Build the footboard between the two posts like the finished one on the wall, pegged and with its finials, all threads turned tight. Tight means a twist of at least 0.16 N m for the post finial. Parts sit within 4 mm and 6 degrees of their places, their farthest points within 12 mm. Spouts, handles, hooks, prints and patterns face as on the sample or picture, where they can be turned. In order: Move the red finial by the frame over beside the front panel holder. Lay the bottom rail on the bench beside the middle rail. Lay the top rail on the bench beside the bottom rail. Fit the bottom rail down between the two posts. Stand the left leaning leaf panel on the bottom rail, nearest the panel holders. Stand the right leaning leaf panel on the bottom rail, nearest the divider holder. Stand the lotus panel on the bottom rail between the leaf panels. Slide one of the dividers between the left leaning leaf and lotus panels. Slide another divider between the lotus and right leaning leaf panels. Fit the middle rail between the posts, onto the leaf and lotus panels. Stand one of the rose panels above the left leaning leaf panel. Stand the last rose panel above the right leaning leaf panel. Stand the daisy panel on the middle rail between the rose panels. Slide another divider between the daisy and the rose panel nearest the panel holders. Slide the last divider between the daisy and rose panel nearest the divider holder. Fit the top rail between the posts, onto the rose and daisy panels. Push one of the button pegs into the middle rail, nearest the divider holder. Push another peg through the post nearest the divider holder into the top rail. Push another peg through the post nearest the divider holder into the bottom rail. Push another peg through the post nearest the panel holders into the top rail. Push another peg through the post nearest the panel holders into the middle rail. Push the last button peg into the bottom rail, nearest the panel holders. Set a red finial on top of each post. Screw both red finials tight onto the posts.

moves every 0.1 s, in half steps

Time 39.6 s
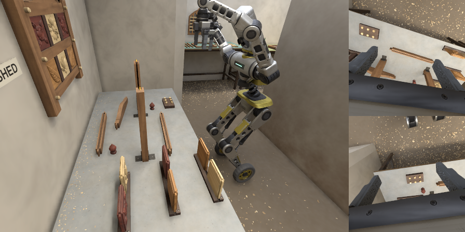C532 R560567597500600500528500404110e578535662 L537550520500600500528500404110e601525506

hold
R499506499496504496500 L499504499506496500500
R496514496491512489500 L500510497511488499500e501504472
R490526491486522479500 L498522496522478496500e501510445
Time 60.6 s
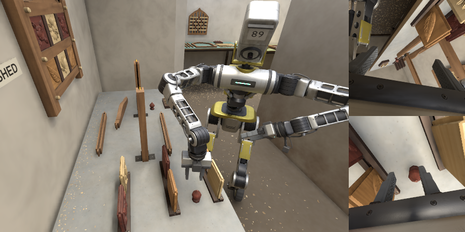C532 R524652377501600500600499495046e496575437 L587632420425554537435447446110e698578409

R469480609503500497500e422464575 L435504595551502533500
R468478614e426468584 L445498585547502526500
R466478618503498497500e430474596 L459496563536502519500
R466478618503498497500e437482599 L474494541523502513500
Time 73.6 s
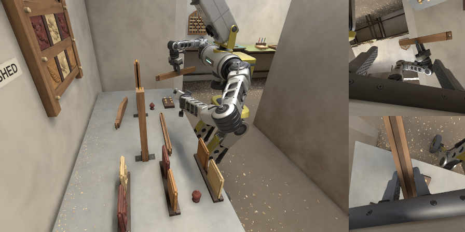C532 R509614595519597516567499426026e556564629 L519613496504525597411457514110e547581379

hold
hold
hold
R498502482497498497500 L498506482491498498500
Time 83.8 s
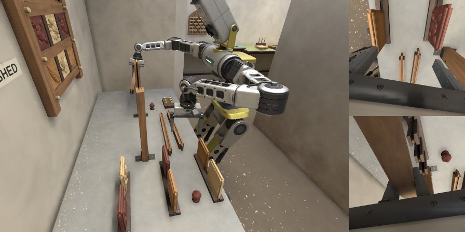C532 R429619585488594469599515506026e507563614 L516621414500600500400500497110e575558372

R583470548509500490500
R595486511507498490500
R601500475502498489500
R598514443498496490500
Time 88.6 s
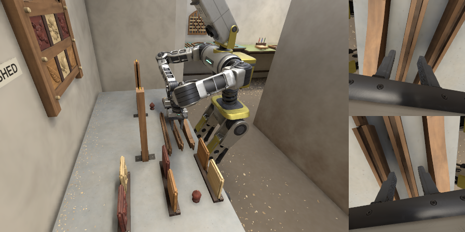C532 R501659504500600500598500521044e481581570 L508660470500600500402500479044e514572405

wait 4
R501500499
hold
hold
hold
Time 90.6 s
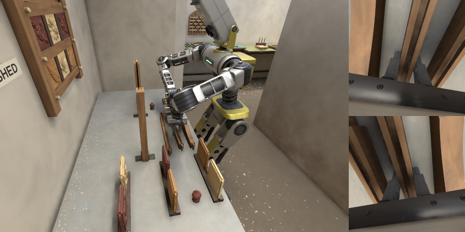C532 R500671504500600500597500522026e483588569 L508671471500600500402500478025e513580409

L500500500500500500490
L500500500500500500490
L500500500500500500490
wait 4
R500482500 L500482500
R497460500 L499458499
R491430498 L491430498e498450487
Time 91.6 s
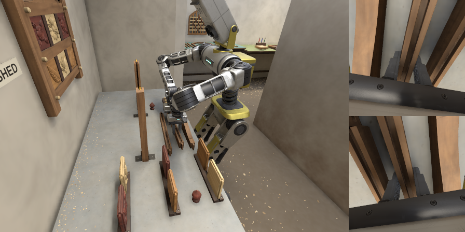C532 R500667504500600500597500522026e483586570 L508667471500600499403500478025e513578408

R484408497 L484408497e501436484
R474392493 L474392493e507428477
R466388490e496462507 L466386490e510428480
R460388491e493432507 L460386491e513430482
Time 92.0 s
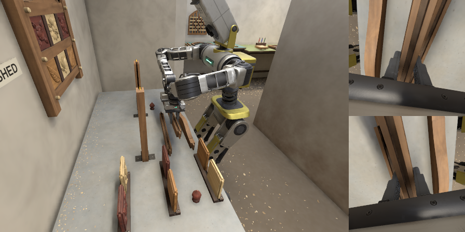C532 R495645503500600500597500523026e481575572 L503645469500600499403499478025e514563404

R459388492e494418503 L457386491e516434485
R456386490e499426501 L456386490e518438486
R456390490e501444499 L456388490e518446489
R456388490e503446497 L454388488e517450493
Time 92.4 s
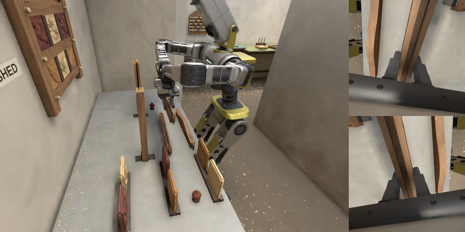C532 R485621501500600500597500523026e480559573 L493621467500600499403500478025e518550401

R456388490500502500500e504448493 L456388490501502501500e515454498
R457388488e505448488 L456386490e512454505
R456388490e506450484 L456386490e509454511
R456390490e507450480 L456386490e507456517
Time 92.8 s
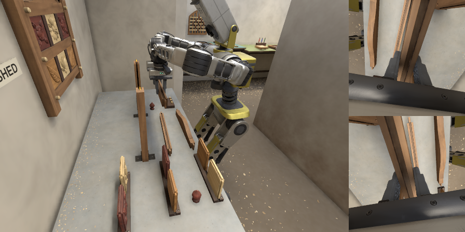C532 R476596498500600500598500522026e481548570 L484596465500600499402500478025e520540403

R456390490 L457388488e505458521
R456390490 L456388490e503458527
R454396488e517440467 L454394488
R444420487e516448461 L444418487
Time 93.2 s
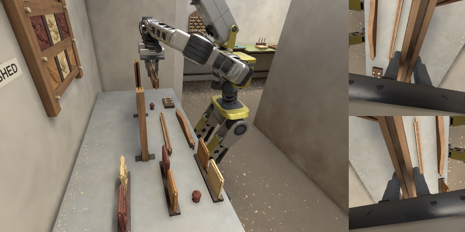C532 R467572496500600500598500522026e484536564 L474572462500600499402500479025e520531409

R436448485e509472457 L436446485501500501500
R431480486 L431478484
R437504486 L437500486
R460522491 L460520491
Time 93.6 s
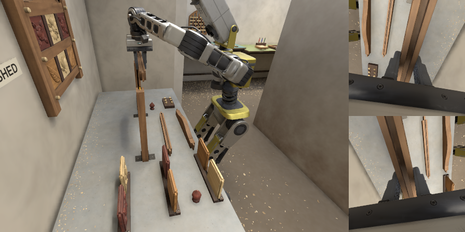C532 R453566493501600500598499522026e485533554 L461566459501600499402501479025e516530417

R480530495 L480528495
R493522499 L493520499
hold
hold
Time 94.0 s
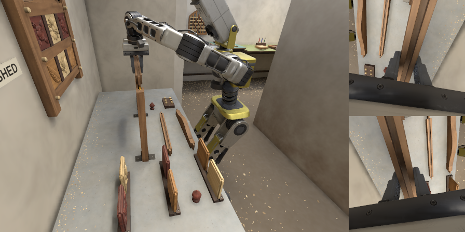C532 R451570492500600500598500522026e484535554 L458570459500600499402500479025e514532417

hold
hold
R501510501 L500508500
R501520501 L501518501503500500500
R501528501 L500526500
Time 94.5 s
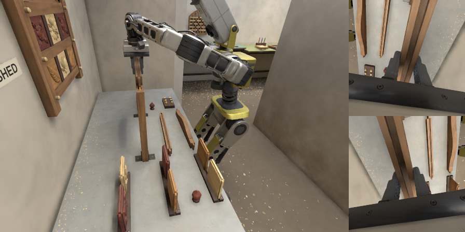C532 R451571493500600500598500522026e483536554 L458571459500600499402500479025e514533417

R500532500 L500530500
R500546500 L500544500
R500564500e492524512 L500566500e498526482
R500588497e491532510 L500590497e496534480
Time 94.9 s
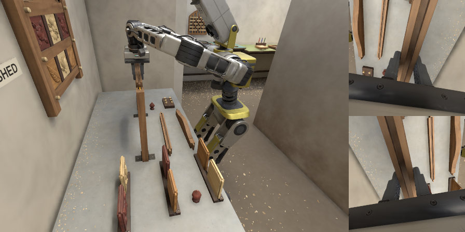C532 R451581493500600499598500522026e482540557 L458580460500600499402500479026e514537415

R501600496e489542509 L501604496e495542479
R500606497e488548508 L501610496e492548482
R501608496e489548503 L501610496e492550485
R501608496e490550502 L501610496e491552489
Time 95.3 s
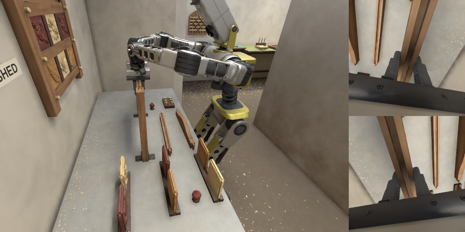C532 R451599493500600499598500522026e479549559 L458599460500600500402500479025e512546411

R501608496e491550498 L501612496e491552492
R501608496e494550495 L501612496e491554495
R501608496e498550493 L501612496e490556499
R501608496e498550490 L501614496e492556503
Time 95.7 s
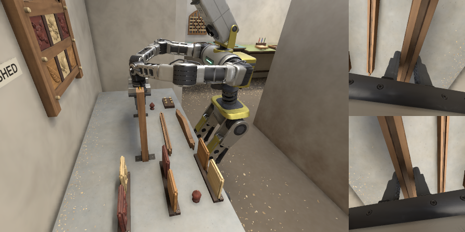C532 R451624493500600499598500521026e478560559 L458623460500600500402500479026e510556411

R501608496e498528493 L501614496e492554509
R501606496e501554484 L501614496500500500500e492556512
R501602496e504568487 L501610496e492558515
R501596496e505560480 L501604496e494556516
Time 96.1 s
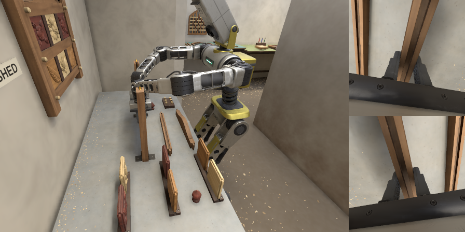C532 R451646493500600500598500521026e478571557 L458644460500600501402500479026e509567413

R501584496500500500500 L501594496e495550517
R501562496 L501570496
R501542496 L503548494
R501528496 L503534494
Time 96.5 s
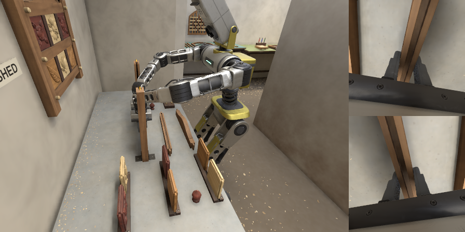C532 R451658493500600500598500521026e479579554 L458657460500600501402500479025e508575415

R501522496 L501530496
R501518496 L501522496
hold
hold
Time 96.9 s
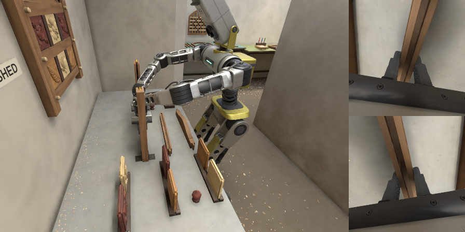C532 R451661493500600502598500521026e479580553 L458661460499600503402500479026e509576415

hold
R503506497 L501504496
R503504497497500497520 L501504496494500497520
L501502496
R500502497
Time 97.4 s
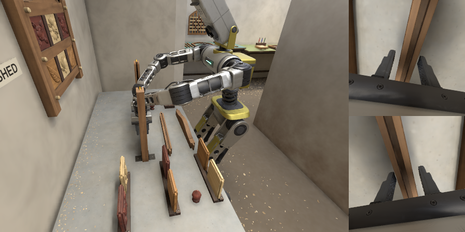C532 R451661493500600501598499521046e479580553 L458661459500600501402501479046e508577416

hold
R500494500
R500480500
R499464499
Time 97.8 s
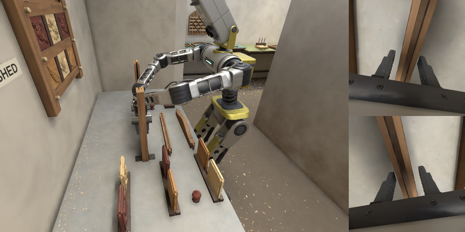C532 R451660493501600500598499521046e479579554 L458661459500600500402500479046e508576416

R500452500e495468506
R503448500500500500504 L500498500
R511456499499500501500 L500484500
R524468497 L500468500
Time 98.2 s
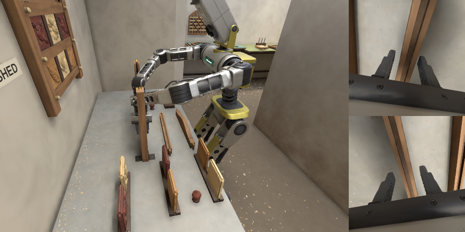C532 R452649493500600500598500521050e478573556 L458660459501600500402501479046e508575416

R544464496499502504500 L500452500
R559454497497504506500 L503446500500500500509
R563454511495502506500 L511452499494500500500
R556460534494502503500 L524460497489498501500
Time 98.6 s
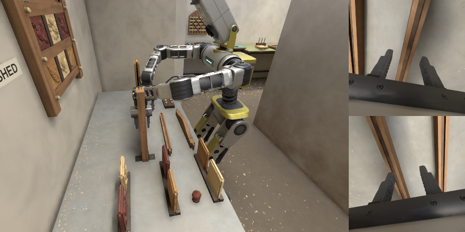C532 R463641493496600498598504520050e478567563 L459649459500600499402500479055e509569413

R544466567496500502500e513472581 L541456494479496500500e500454494
R535472596496498499500e527476605 L556446486473496500500e504442493
R524480611496496499500 L572442468473498503500
R515486618496496499500 L579444445478500504500
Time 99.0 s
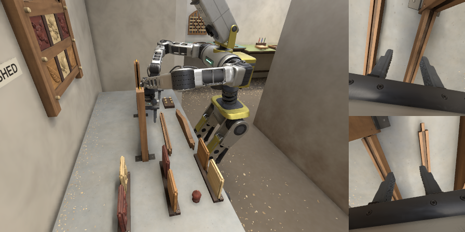C532 R471634511495600494598506520050e484563584 L471638455499598481403495477055e510558410

R506492619497496497500 L578454428483502504500
R500494619497496494500 L577464418489504503500
R489494620498496496500e575494590 L569474409490504502500e569468427
R477494614500496497500e572492573 L559482399492504500500
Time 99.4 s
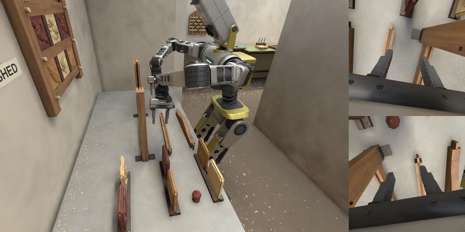C532 R471632537498600491597504523050e499562607 L487630438495596472403489480055e523550395

R456494603 L547492391494502497500
R435496587504500496500 L538500386494500495500
R412498561508502497500 L529508384495500493500
R397502536510502498500 L523512386495500493500
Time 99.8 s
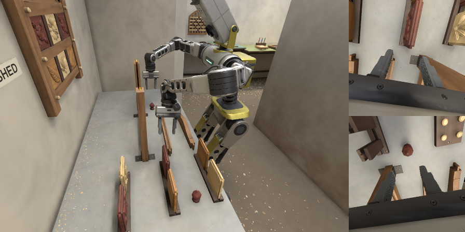C532 R458631555500600493597502523050e505562612 L495629415497595468402491482055e541551381

R395508521511504499500 L518516384495498493500e575530462
R404514513510504501500 L514516383494498492500
R432522506507502501500 L514518383495498490500
R463526502 L511518386497498492500e550530483
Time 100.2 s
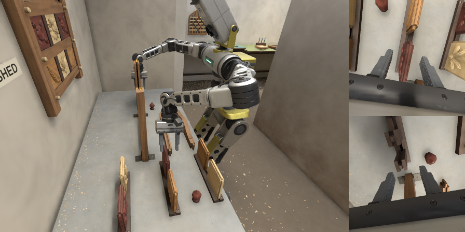C532 R439634559501600499598500521050e495563602 L499633390503594466402496481055e556556375

R484518499 L512518395495498493500e536524490
R496506499501500501500 L511514407497498494500
R499500499 L507510433497498497500
L505506456497498497500
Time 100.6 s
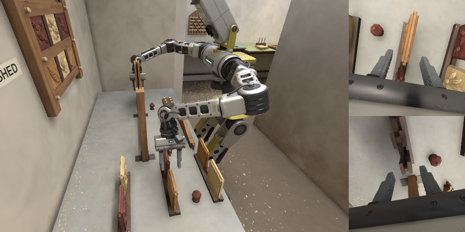C532 R437636559500600500598500521050e493564600 L501636370508593464402500479055e562560373

L502504477
hold
hold
hold
hold
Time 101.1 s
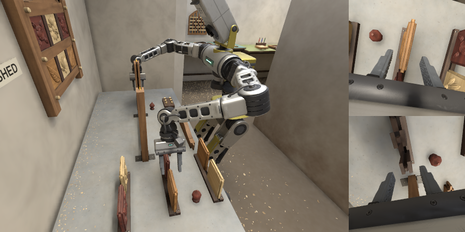C532 R437636559500600500598500521050e493564600 L501636367508593463402500479055e563560373

L500514503
L499528504501500501500
L500544503
L500552503
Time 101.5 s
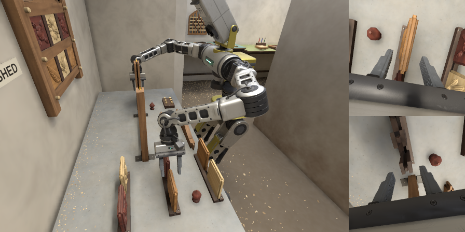C532 R437636559500600500598500521050e493564600 L501642368508593464402500479055e561561373

L500548503
L499534501
L500516500501500501500
hold
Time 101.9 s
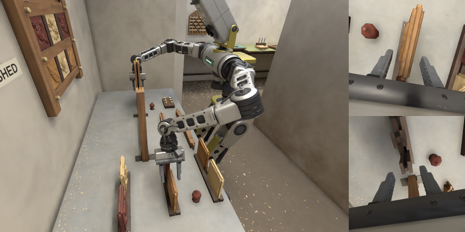C532 R437636559500600500598500521050e493564600 L501650368508593464402500479055e558564374

hold
hold
L500500500500500500460
L500500500500500500460
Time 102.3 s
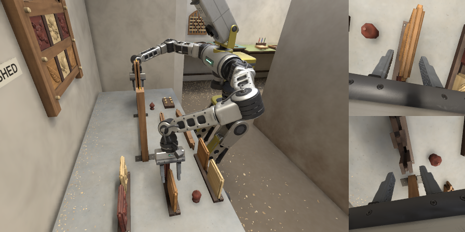C532 R437636559500600500598500521050e493564600 L501649368507593465402500479036e559564373

L500500500500500500463
hold
hold
hold
L500482500
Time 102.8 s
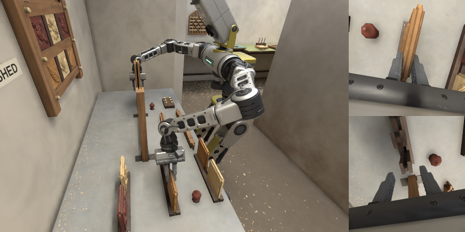C532 R437636559500600500598500521050e493564600 L501649368508593465402500479017e559564373

L497458500
R500500500 L487428496499500504500
L480408493497500506500
L473400494499498507500
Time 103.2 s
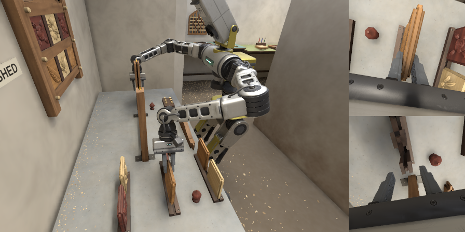C532 R437636559500600500598500521050e493564600 L498633367505593464402497479017e563561373

L470398500499498510500
L471396520500500508500
L477394544503500508500e493468505
L482396562506500505500
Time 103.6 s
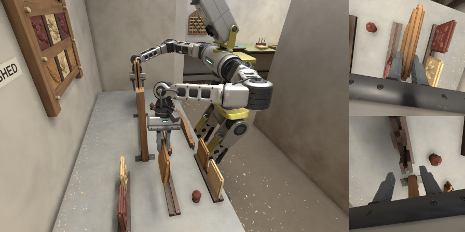C532 R437637559500600500598500521050e493564600 L493611373499594466403491478017e563556373

L487400571507500504500
L490404577506502503500
L491406581506502503500
L493408582509502502500
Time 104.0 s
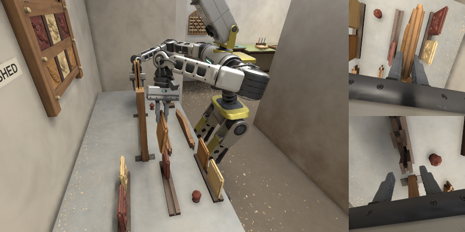C532 R437636559500600500598500521050e493564600 L491590390497596471403490478017e558548375

L493410585509500502500e467452521
L493412585507500501500e465446527
L489412587507502501500e465430539
L483414587e469416550
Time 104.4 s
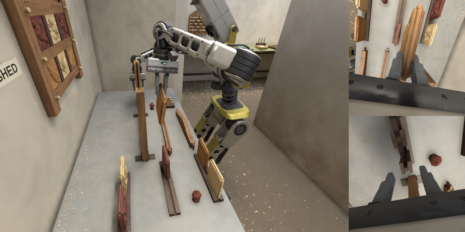C532 R437636559500600500598500521050e493564600 L489571409495597476403490479017e551537381

L479416589503502500500e469408564
L473420589e464414575
Re499492499 L465424587500500497500e458422586
L452432586497500494500e450428603
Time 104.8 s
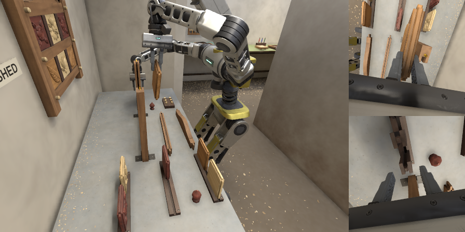C532 R437636559500600500598500521050e493564600 L482554427497597477403492479017e543518397

L439440582493500493500e439446618
L427458577487500491500e424474626
L423476570484500488500e415500630
L429500560485500489500e425520616
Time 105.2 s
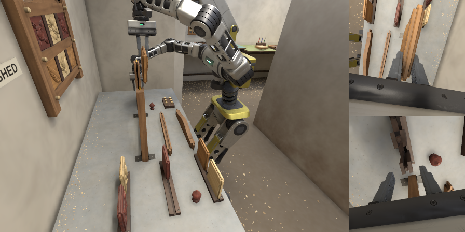C532 R437636559500600500598500521050e493563600 L467547444505595468402498479017e527511424

L444520547488500492500
L466532526
L482534511497500500500
L494522503
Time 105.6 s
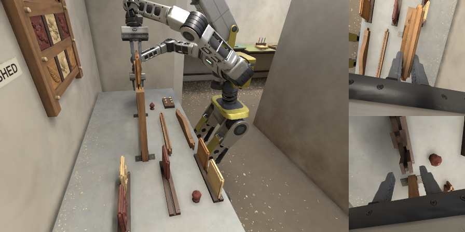C532 R437636559500600500598500521050e493563600 L460553449508593464402500479017e519517435

L500508500
hold
hold
L500498500499500499500
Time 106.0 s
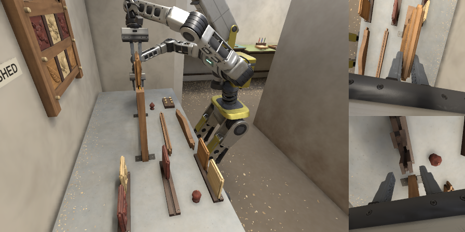C532 R437636559500600500598500521050e493563600 L461554449508593464402500479017e519517435

hold
L500504500
L501514501497498500500
L501524501
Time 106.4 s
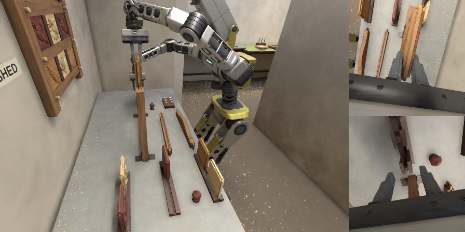C532 R437636559500600500598500521050e493563600 L461556449508592463402500478017e518518435

L500532503
L500544500e498506487
L500566500e496512480
L500584500e492520476
